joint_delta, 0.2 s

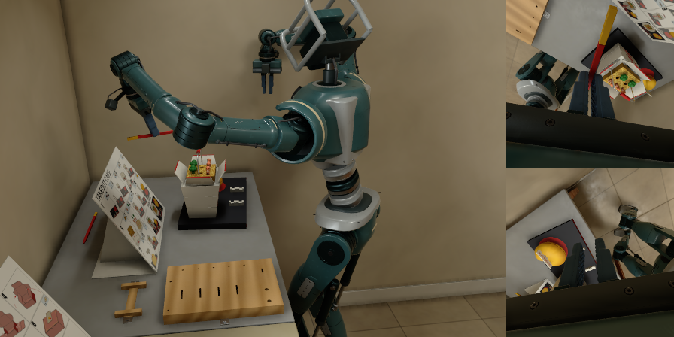R joints 153 53 -137 106 -56 91 -70, 397 -297 385, 0 1 -100, -95 -30 0, 16. L joints 120 63 -96 81 -60 115 85, 422 371 408, -15 -26 -95, 85 -52 1, 6. Torso joints 435. Base. Camera -480 1391 836, 45 -80 -38, -87 -48 -2

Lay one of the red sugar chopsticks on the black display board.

R499501500501499499500500 L496450491548543481463501 B500500500
